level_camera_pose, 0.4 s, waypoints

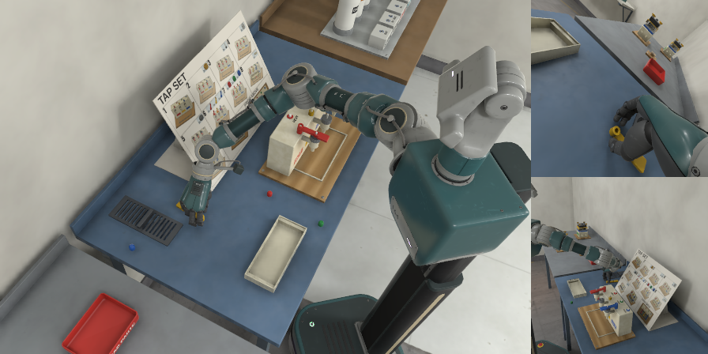R -111 1220 748, 1 100 0, -31 0 -95, 30, tips 15 24 124, 24 69 125, 6 69 125, -10 40 66, -22 39 60. Base. Camera 2042, 5 80 59, 100 -7 0
R472805437501600500469500405030t500500500i500500500m500500500r500500500l500500500 B500500500

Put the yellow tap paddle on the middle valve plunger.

R472806437500600500469500405029t500501500m500499500
